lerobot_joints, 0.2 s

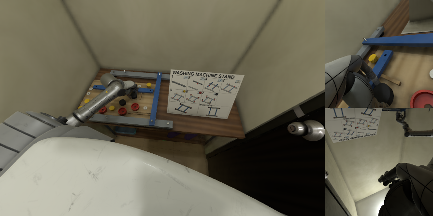R joints -58 13 -19 94 -10 101 -120, 80 -290 192, 44 -35 82, 52 85 9, 104, tips 9 -10 133, 25 112 135, 7 113 135, -11 113 131. L joints -2 45 -11 111 39 -59 6, 524 422 53, -1 1 -100, -96 27 1, 24, tips 14 -22 134, 16 -76 135, 7 -48 68, -11 -46 60. Torso joints 855. Base. Camera 115 27 719, 49 20 -85, 38 -93 0
{"right_j1.pos": -58.5, "right_j2.pos": 12.6, "right_j3.pos": -18.5, "right_j4.pos": 93.6, "right_j5.pos": -10.2, "right_j6.pos": 100.7, "right_j7.pos": -120.2, "right_grip.pos": 100, "right_thumb_x.pos": 8.7, "right_thumb_y.pos": -10.1, "right_thumb_z.pos": 133.0, "right_index_x.pos": 24.9, "right_index_y.pos": 112.4, "right_index_z.pos": 134.9, "right_middle_x.pos": 6.5, "right_middle_y.pos": 112.8, "right_middle_z.pos": 135.3, "right_ring_x.pos": -11.4, "right_ring_y.pos": 113.2, "right_ring_z.pos": 131.3, "left_j1.pos": -2.4, "left_j2.pos": 44.7, "left_j3.pos": -10.6, "left_j4.pos": 110.9, "left_j5.pos": 39.3, "left_j6.pos": -59.2, "left_j7.pos": 6.3, "left_grip.pos": 24, "left_thumb_x.pos": 13.8, "left_thumb_y.pos": -21.6, "left_thumb_z.pos": 133.8, "left_index_x.pos": 16.3, "left_index_y.pos": -76.3, "left_index_z.pos": 135.1, "left_middle_x.pos": 6.6, "left_middle_y.pos": -48.1, "left_middle_z.pos": 68.2, "left_ring_x.pos": -11.1, "left_ring_y.pos": -45.9, "left_ring_z.pos": 60.4, "t1.pos": 854.8, "forward.pos": 0.0, "left.pos": 0.0, "turn_left.pos": 0.0}

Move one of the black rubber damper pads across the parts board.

{"right_j1.pos": -58.4, "right_j2.pos": 12.6, "right_j3.pos": -18.5, "right_j4.pos": 93.6, "right_j5.pos": -10.2, "right_j6.pos": 100.7, "right_j7.pos": -120.3, "right_grip.pos": 100, "right_thumb_x.pos": 8.8, "right_thumb_y.pos": -9.9, "right_thumb_z.pos": 133.1, "right_index_x.pos": 24.9, "right_index_y.pos": 112.2, "right_index_z.pos": 134.9, "right_middle_x.pos": 6.5, "right_middle_y.pos": 112.7, "right_middle_z.pos": 135.4, "right_ring_x.pos": -11.4, "right_ring_y.pos": 113.0, "right_ring_z.pos": 131.4, "left_j1.pos": -2.2, "left_j2.pos": 43.3, "left_j3.pos": -11.7, "left_j4.pos": 108.9, "left_j5.pos": 38.2, "left_j6.pos": -57.4, "left_j7.pos": 5.5, "left_grip.pos": 9, "left_thumb_x.pos": 16.8, "left_thumb_y.pos": -51.6, "left_thumb_z.pos": 124.8, "left_index_x.pos": 20.3, "left_index_y.pos": -46.3, "left_index_z.pos": 125.1, "left_middle_x.pos": 6.6, "left_middle_y.pos": -48.2, "left_middle_z.pos": 68.0, "left_ring_x.pos": -11.0, "left_ring_y.pos": -47.0, "left_ring_z.pos": 60.2, "t1.pos": 854.9, "forward.pos": 0.0, "left.pos": 0.0, "turn_left.pos": 0.0}
